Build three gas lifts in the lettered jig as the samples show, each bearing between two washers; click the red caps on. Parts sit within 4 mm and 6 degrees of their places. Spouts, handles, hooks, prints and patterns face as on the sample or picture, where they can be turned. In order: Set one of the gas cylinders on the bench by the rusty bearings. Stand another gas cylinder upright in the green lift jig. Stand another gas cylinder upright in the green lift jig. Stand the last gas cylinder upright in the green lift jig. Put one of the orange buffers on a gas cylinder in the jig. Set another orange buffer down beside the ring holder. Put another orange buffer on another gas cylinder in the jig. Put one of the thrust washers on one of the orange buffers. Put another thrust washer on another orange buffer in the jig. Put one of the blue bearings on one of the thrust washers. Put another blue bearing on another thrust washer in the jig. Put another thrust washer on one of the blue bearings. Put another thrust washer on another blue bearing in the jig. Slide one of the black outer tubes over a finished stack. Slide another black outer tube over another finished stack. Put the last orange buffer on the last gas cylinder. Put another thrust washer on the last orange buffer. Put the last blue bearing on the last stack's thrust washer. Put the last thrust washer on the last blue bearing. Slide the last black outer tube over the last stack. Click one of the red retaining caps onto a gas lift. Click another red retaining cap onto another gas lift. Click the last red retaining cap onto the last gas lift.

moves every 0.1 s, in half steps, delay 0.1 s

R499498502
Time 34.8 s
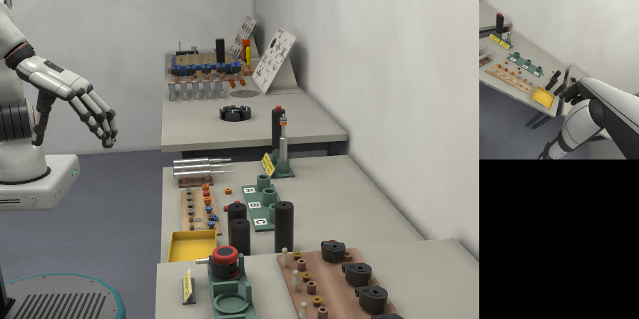C520 R405586544500600501600500500136t521485675i530648677m506649678r482650673l460647646e332514633

B503497502
B510489505
B519478510
B528468515
B535461519
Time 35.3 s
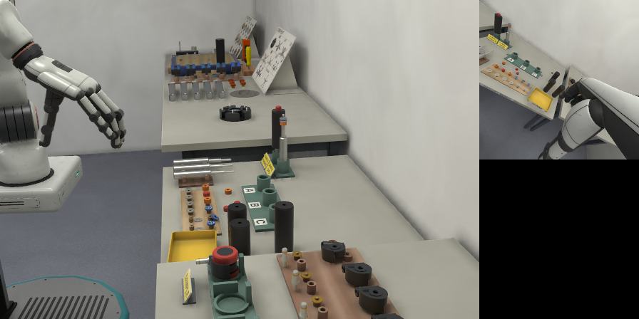C520 R415586538500600500600500503136t521484675i530648677m506649678r482650673l460647646e340514625

B539458521
B540457522
B539458521
B534462519
B527470515
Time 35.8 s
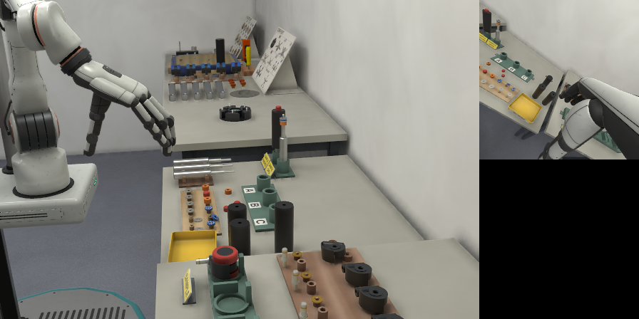C520 R444586524500600501599500511136t521484675i530648677m506649678r482650673l460647646e362514605

R497498503 B519479510
B509490505
hold
hold
hold
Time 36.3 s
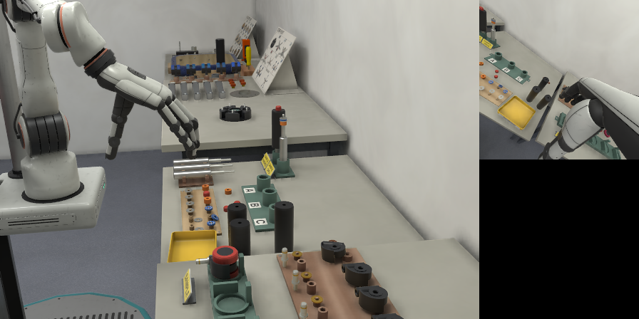C520 R451586522500600501599500513136t521484675i530648677m506649678r482650673l460647646e368514600

hold
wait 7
R499498502
hold
hold
hold
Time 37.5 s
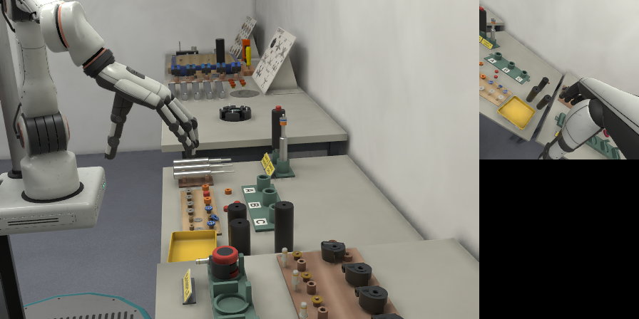C520 R451586521500600501599500513136t521484675i530648677m506649678r482650673l460647646e368514600

hold
R498500501
R496502499500502500500
R497504497499506502500
R495504495499508504500
R496506493499508504500
R494508490499510502500
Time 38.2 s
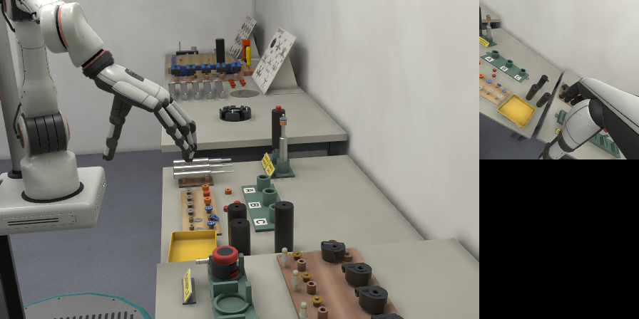C520 R450587520498600501600502508136t521484675i530648677m506649678r482650673l460647646e368514601

R493510490499512504500
R491512487497514503500
R490512485497516503500
R488514484497518503500
R488514482496520505500
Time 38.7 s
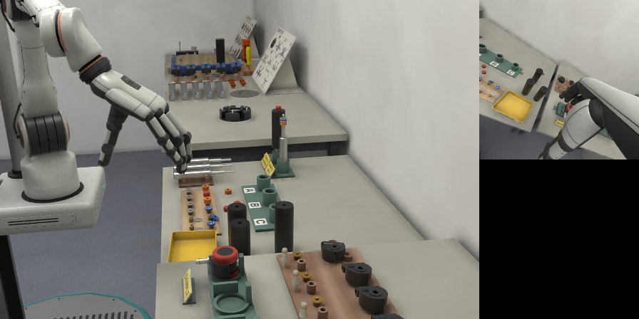C520 R448591516494600500600506493136t521484675i530648677m506649678r482650673l460647646e367514602

R487516480495522505500
R488516478495522503500
R486514475493524502500
R487514473493526502500
R487514473494526500500
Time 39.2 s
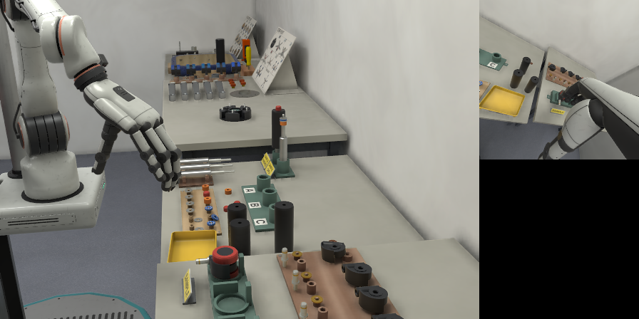C520 R444595509491600498595508471136t521484675i530648677m506649678r482650673l460647646e366513604

R485512471492528498500
R485512471490528497500
R486510469490528497500
R488508470489530495500
R488504468488530492500
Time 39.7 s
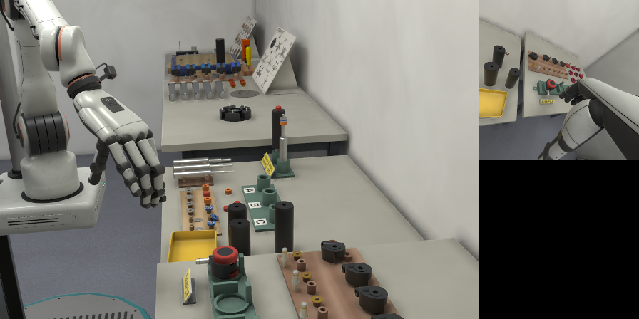C520 R440599500492600494583503445136t521484675i530648677m506649678r482650673l460647646e365513606

R490502468488528490500
R490500468489528489500
R492498469487528486500
R492494469484526483500
R495490467482524483500
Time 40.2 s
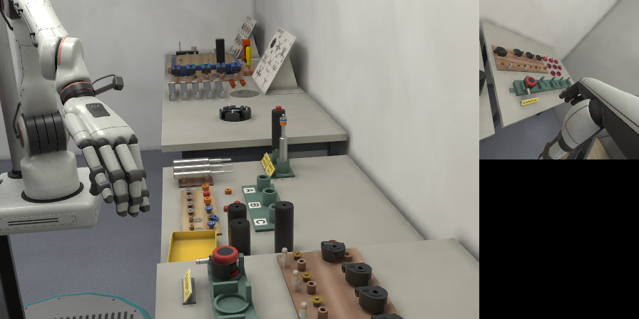C520 R438599490502599484565487425136t521484675i530649677m506649678r482650673l460647646e363513609

R497484468482522483500
R500478471480518482500
R502468471474512480500
R506460473470506481500
R510454478466498486500
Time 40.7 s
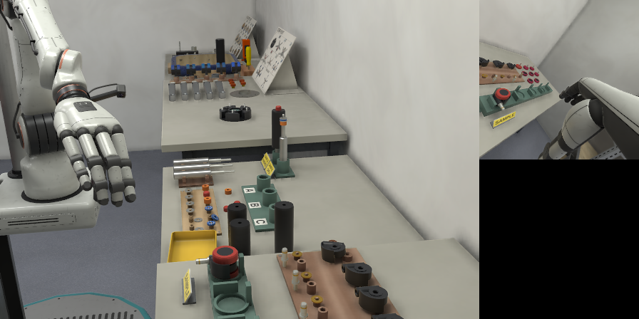C520 R439592481515592463549460422136t521484675i530649677m506649678r482650673l460647646e361513613

R519446485462486496500
R527438493457476505500
R536440506453466512500
R541444516453462518500
R545452525454460522500
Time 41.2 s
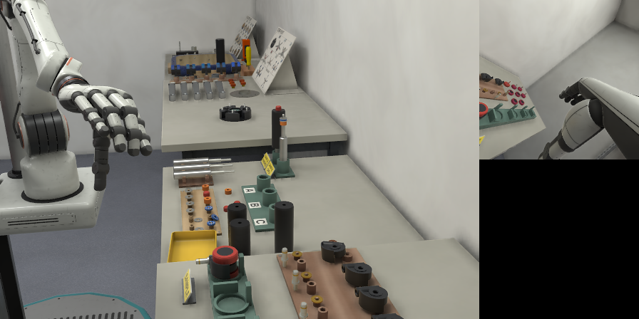C520 R447575478524571434567439458136t521484675i530649677m506649678r482650673l460647646e359513616

R546462536455458527500
R552472546457456527500
R557478555461452527500
R562488567468450526500
R570496584473446523500
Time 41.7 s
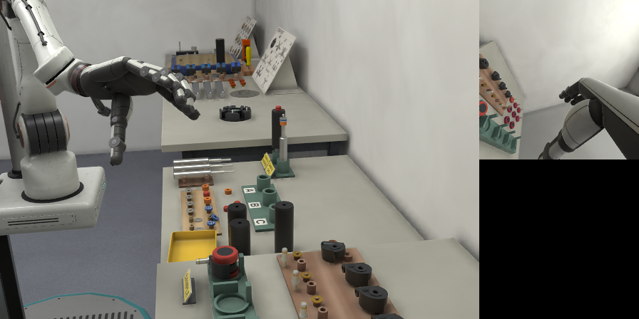C520 R463566491539551424588454514136t521484675i530649677m506649678r482650673l460647646e359514617

R580502599480444519500
R593510620490440520500
R600514638503438519500
R597514643514442516500
R587514643520450516500
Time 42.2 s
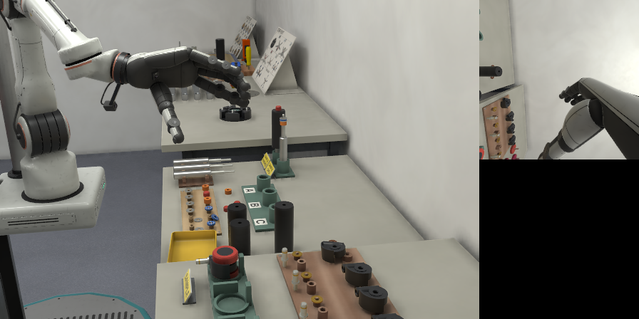C520 R489569525565556449574470561136t521484675i530649677m506649678r482650673l460647646e361513612

R574512635522458517500
R563510630524462519500
R552510625521466521500
R541512620519468520500
R532512615519472522500
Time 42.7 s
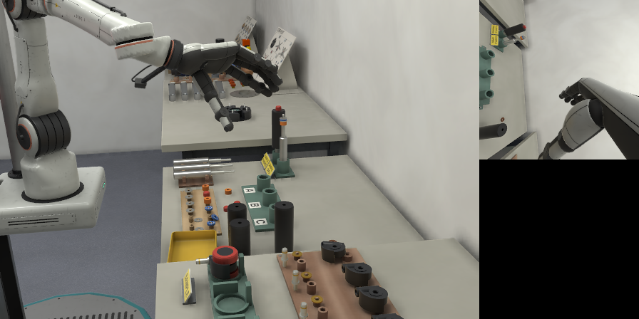C520 R505574562563576483556470577136t521484675i530649677m506649678r482650673l460647646e368513605

R524514608516474523500
R518514607514476525500
R512514599509480526500
R508514591508482525500
R501512584506484524500
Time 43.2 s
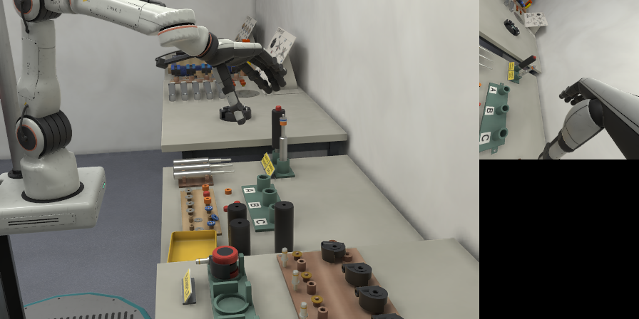C520 R508580591543590502547475585136t521484675i530649677m506649678r482650673l460647646e377514602

R497512576504486524500
R495512569502488521500
R495512563500490521500
R493510556500492521500
R492508552499492518500
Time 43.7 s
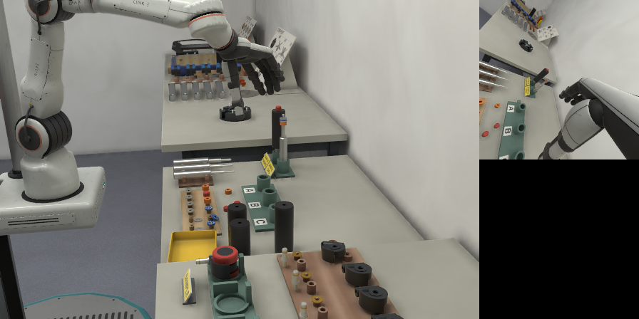C520 R506584609522597506542485589136t521484675i530649677m506649678r482650673l460647646e384516603

R491508545498494516500
R491506541498494514500
R490506537498496514500
R491506531496496513500
R493504525495498511500
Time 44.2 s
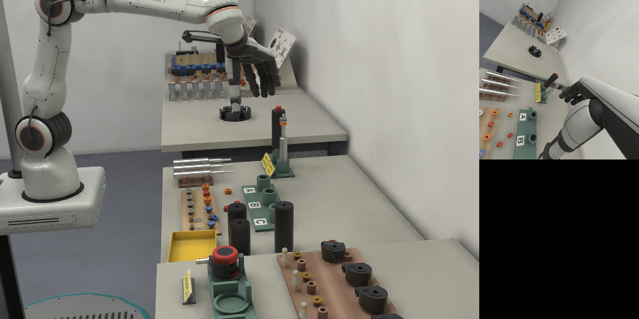C520 R503586620507600503539494592136t521484675i530649677m506649678r482650673l460647646e390517604

R494502523496498507500
R493502519498498506500
R494502515498498506500
R495500509499500504500
R496498505499500502500
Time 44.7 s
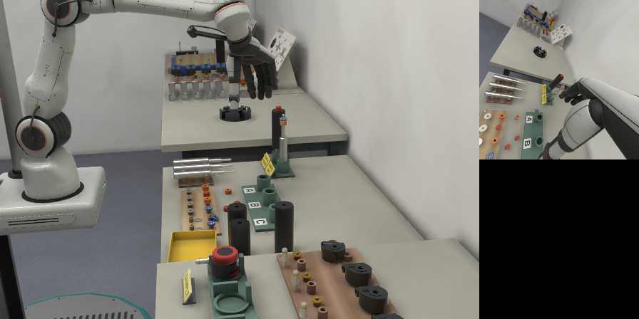C520 R502587625501600500538500592136t521484675i530649677m506649678r482650673l460647646e392518605

R497498503
hold
R498498499500500500500
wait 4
R496498499
hold
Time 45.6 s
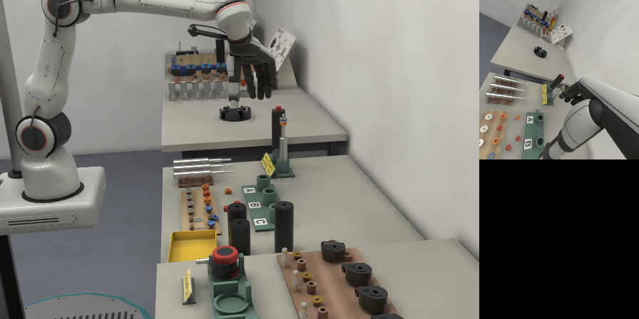C520 R502587625500600500538500593136t521484675i530649677m506649678r482650673l460647646e392518605

hold
R499498498
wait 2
Rr500499500
Ri502500500m501500500r500478502l501493503
Ri503500500m502500500r500439488l503462509
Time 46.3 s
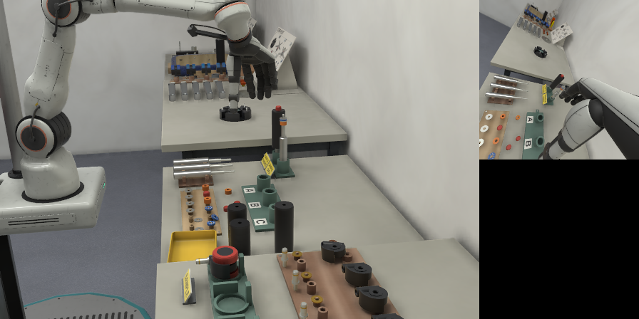C520 R502587625500600500538500592136t521484675i530649677m506649678r482649673l460647646e392518605

Ri503500500m503500500r503413448l509419487
Rr504433425l509417448
Rr503470442l506450435
Rr501496475l502489457
Rl501502482
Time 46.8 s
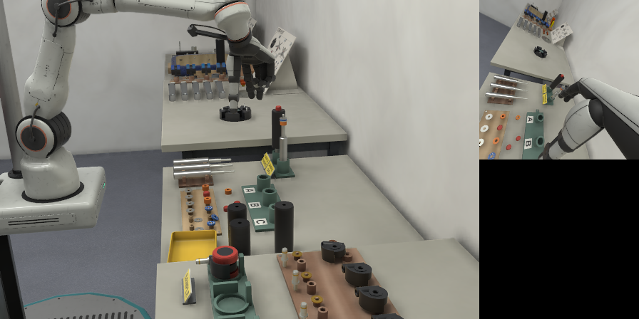C520 R502587625500600500538500592136t521484675i533648677m509649678r486556601l469553596e392518605

Rr500500497l500502494
Rr500500497l500501496
Rr500500497l500500498
Rr500500497
hold
Rr500501498
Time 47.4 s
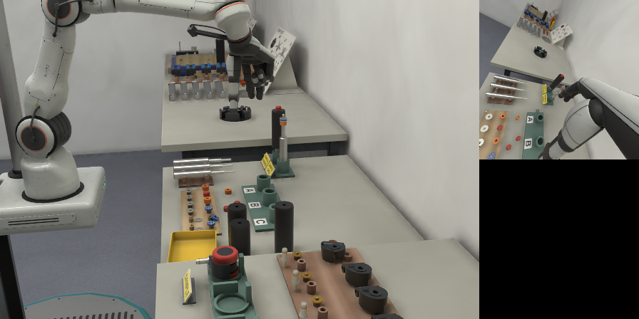C520 R502587625500600500538500592136t521484675i533648677m509649678r486556595l470555585e392518605

hold
Rt500502500i500496501m500498500r500501499
R490508506501496502500t500507501i500490501m500493500
R482518514505492505500t500512501i501486501m500488500
R468536524508488508500t500515501i501488500m500488500
R457550536511484513500t500513501i500489500m500488500
R449562542514480516500t500513500i500489500m500488500
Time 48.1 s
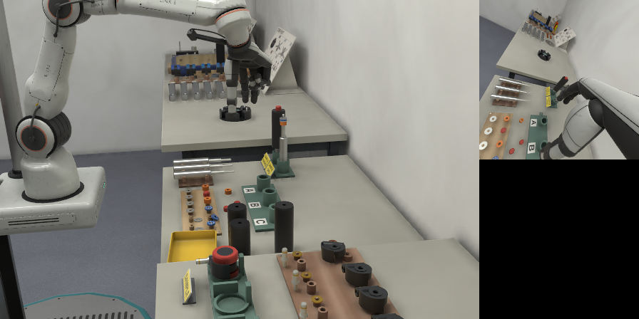C520 R497593629495600504531498595114t521499677i534632678m509636678r486557594l470555585e393518606

R446564545516478517500t500512500i500489500m500488500
R444566544516476517500t500511500i500489500m500488500
R443566546516476517500t500511500i500489500m500488500
R443570548517476519500t500510500i500489500m500488500
R445568547517478519500t500509500i500488500m500488500
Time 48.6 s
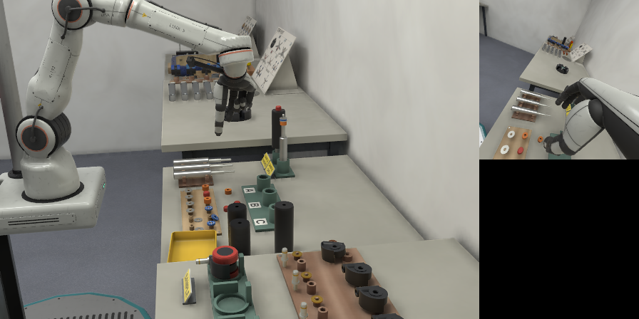C520 R481611642479597515511488599078t521516677i534615678m509617678r486557594l470555585e400521607

R445570547515476519500t500509500i500488500m500488500
R443570546515476519500t500509500i500487500m500488500
R445570547516478517500t500510500i500494500m500488500
R448570546516480517500t500510500i500495500m500495500
R459574543513484514500t500500499m500499500r500500499
